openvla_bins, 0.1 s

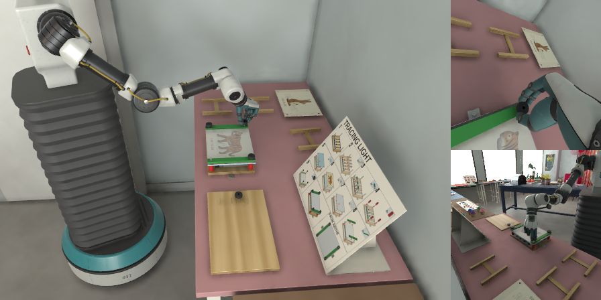R 81 -125 1472, -1 78 63, 67 -46 58, 17, tips 15 28 125, 24 60 126, 6 61 125, -10 42 56, -22 42 51. Base. Camera 906, 1 -78 -62

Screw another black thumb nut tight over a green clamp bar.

128 128 129 128 128 128 6 128 128 128 128 128 128 128 128 128 128 128 128 128 128 128 128 128 128
